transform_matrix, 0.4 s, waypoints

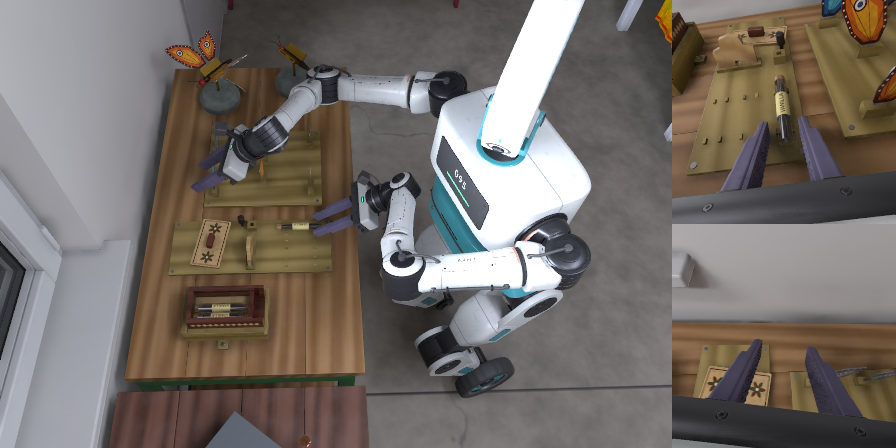R 651 -318 190, 62 -35 -71, -49 -87 0, 57. L 401 -185 29, 76 -27 -59, -34 -94 0, 38. Base. Camera 684 591 1317, -21 -50 -84, -93 37 2
right matrix: 0.618 -0.487 0.617 0.651 -0.343 -0.873 -0.346 -0.318 0.707 0.003 -0.707 0.190; gripper: 0.057
left matrix: 0.554 -0.339 0.760 0.401 -0.198 -0.941 -0.275 -0.185 0.808 0.002 -0.589 0.029; gripper: 0.038
base: 0.000 0.000 0.000

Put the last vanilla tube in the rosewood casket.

left matrix: 0.556 -0.340 0.759 0.401 -0.199 -0.940 -0.276 -0.185 0.807 0.002 -0.590 0.029; gripper: 0.017
